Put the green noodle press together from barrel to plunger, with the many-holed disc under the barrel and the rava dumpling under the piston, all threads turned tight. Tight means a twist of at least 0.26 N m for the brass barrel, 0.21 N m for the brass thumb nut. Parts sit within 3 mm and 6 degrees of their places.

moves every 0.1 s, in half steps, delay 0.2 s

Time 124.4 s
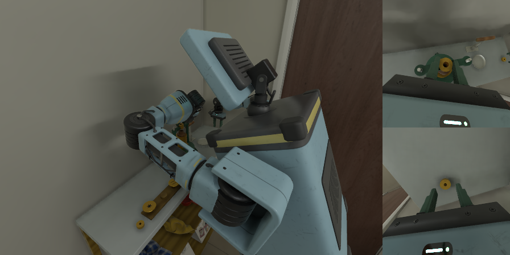C525 R545652557500600500424500565045e596586500 L478598462463576554583500556030e452563372

hold
L500502500
hold
hold
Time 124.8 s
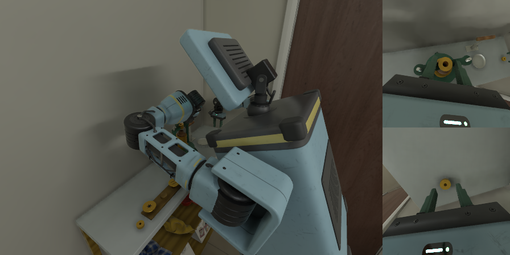C525 R545652557500600500424500565045e596586500 L478599462464576554583500556042e452563372

hold
R502506499 L502490496
R502514499 L508480490
R502524499 L513464480
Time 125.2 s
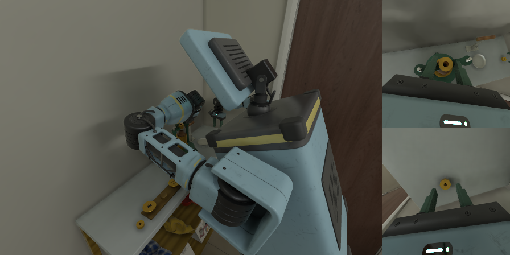C525 R545653557500600500424500565045e597586500 L478598462464576553583500556042e452563371

R502530499 L514456467501498497504
R502530499 L504472447501488490500
R502526499 L489496433499478484500
R499522498 L477520429497472481500
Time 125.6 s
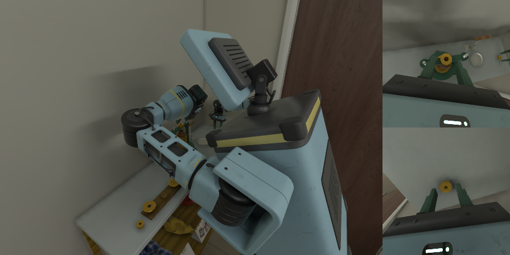C525 R546659557500600500424500565045e596589500 L480591455464577553581497559046e450559368

R497518499500500500493 L471534431498470479500
R498510501 L470540433498470479500
R500502500500500500493 L470540433498470479500e467520450
L470540433497470481500
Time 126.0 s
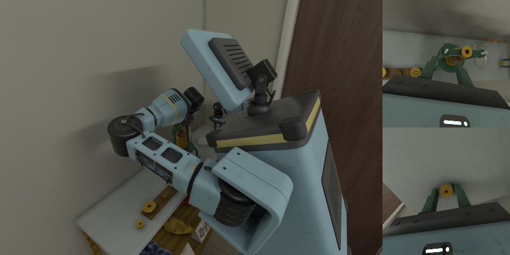C525 R546662557500600500424500565038e595590500 L476596442465582546567488573046e445562361

R502500499500500500493 L469538432497470481500
R498496501 L470536433497468481500
L469540432497468481500
R500500500 L469540432497468481500
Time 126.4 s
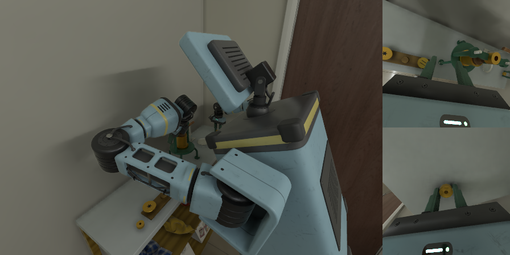C525 R546662557500600500424500565030e596591500 L468605425469588536544480588046e437569347

R500500500500500500493 L469538432495468482500
R500500500500500500504 L470538433496468483500
L472540432496468483500
L471540431496468483500e491524432
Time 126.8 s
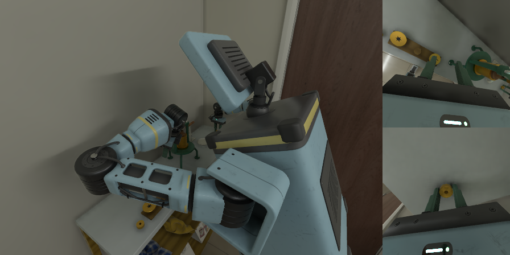C525 R546662557500600500424500565030e596591500 L462614411474593527519478596046e432575334

L469538432495468484500e493518428
L470538433495468484500e498518432
L470538433495468484500
L472540432495466484500
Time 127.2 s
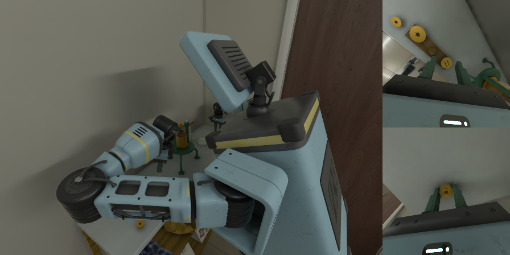C525 R546662557500600500424500565030e596591500 L456622396480596519493480598046e431580319

L471538431495466484500
L471538431493468486500
L472536432494468487500
L472536435494466487500
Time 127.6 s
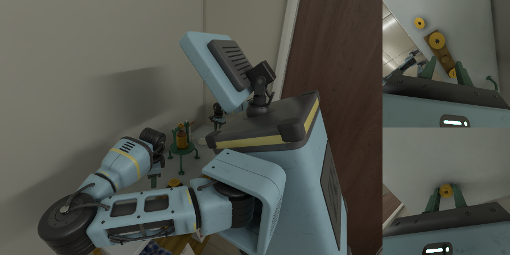C525 R546662557500600500424500565030e596591500 L450630381488599511467486593046e433585303

L470538433492466488500
L470542433492468488500
L474546438492470488500
L481552453494476492500e517504465
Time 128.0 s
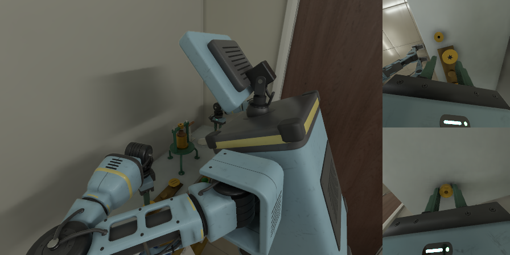C525 R546662557500600500424500565030e596591500 L443639367495600504444494583046e437587289

L487556470497484495500
L493544486
L498530494499498498500
R500498500 L499512498
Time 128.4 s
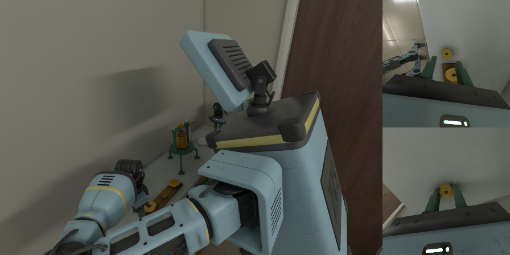C525 R546662557500600500424500565030e596591500 L440649360500600500434500575046e440589283

L502504499
hold
hold
R500490500
